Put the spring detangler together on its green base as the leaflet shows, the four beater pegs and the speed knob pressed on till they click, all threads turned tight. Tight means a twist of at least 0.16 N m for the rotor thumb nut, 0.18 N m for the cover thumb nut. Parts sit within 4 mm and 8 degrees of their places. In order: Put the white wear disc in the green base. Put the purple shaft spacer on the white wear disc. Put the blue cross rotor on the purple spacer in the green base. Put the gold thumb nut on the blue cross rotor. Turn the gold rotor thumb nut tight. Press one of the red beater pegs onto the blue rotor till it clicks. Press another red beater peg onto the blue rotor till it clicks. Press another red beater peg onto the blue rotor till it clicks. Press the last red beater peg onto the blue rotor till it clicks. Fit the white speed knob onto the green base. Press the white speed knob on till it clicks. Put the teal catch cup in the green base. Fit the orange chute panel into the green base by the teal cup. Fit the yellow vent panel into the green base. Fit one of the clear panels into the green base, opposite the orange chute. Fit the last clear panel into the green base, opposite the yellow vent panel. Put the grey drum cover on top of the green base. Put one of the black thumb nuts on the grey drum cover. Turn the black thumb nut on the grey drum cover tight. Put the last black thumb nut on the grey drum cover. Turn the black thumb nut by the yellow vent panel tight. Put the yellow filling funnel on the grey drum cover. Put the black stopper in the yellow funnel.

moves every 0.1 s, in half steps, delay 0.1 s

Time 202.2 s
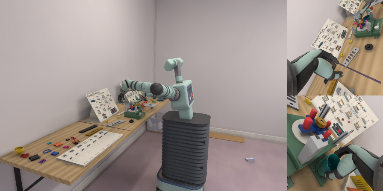C513 R482651780500600500401500514049t513508604i520569605m505569605e565623819 L452603659500600500562500422023t512478605i520443605m506443605e521560592

R504504502
R502504501
R502502501
hold
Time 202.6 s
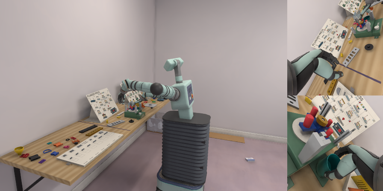C513 R482652780500600500401500514049t513508604i520568605m505569605e565624819 L452603659500600500562500422023t512478605i520443605m506443605e521560592

hold
Rt500507500i499497500m500497500
Rt499500500i500499500m500499500
Rt500499500i500501500m500501500
Rt500499500i500502500m500502500
Rt500498500i500503500m500503500
Rt500498500i500503500m500503500
Rt500493500i500508500m500508500
Rt500495500
